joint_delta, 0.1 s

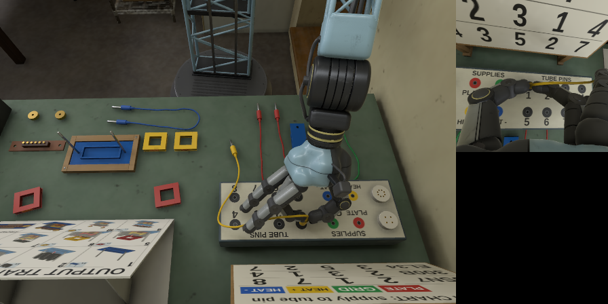R joints -42 72 -34 73 50 14 73, 958 321 104, 56 0 -83, 14 -99 10, 4, tips 0 -17 159, 30 120 161, 0 10 158, -30 119 161. Torso joints 701. Camera 1130 192 678, -48 -7 -88, -11 99 -2

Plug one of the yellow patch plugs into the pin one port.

R503515501488501498504496t500520487i500492506m500473482r500492506
